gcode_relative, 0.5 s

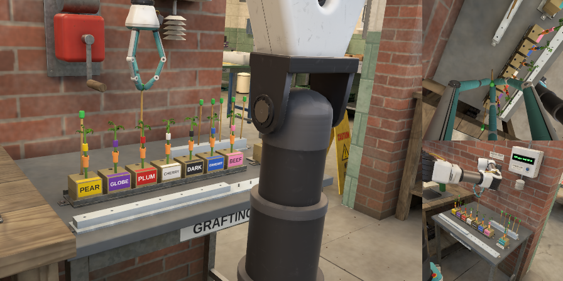R 571 28 246, 0 0 -100, -99 -12 0, 7, tips 0 -12 198, 8 5 198, -8 5 198. Camera -446 414 401, 83 -49 -27, -50 -86 5

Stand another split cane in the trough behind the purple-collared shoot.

G91 G1 X-36.6 Y84.2 Z1.3 A0.0 B0.0 C0.0 S0.0
